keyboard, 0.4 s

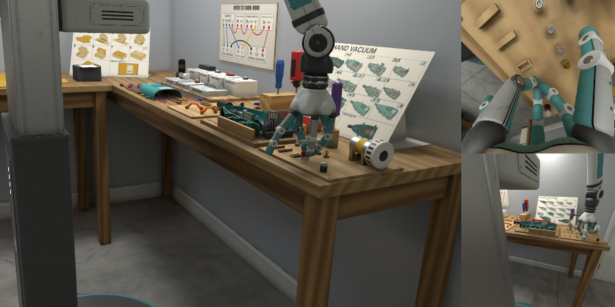R 199 293 1103, 0 100 0, 55 0 -83, 2, tips 0 -10 147, 95 -31 142, 6 6 146, -6 7 146, -95 -31 142. Base. Camera 1179, 1 27 96, 100 -4 0

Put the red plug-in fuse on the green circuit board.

> a1 f2 w1 q12 x2 thumb 0 1 -1 index -3 1 1 little 4 1 2
